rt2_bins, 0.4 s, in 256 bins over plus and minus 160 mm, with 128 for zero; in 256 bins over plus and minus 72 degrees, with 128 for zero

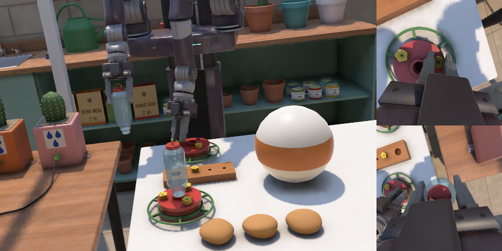R 501 -143 229, 45 5 -89, 11 -99 0, 56. L 462 29 73, 41 -14 -90, -36 -93 -1, 21. Camera 1797 337 616, -92 -19 -34, -16 98 -11

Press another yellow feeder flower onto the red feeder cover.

0 128 128 128 128 128 128 121 129 128 123 128 128 128 254
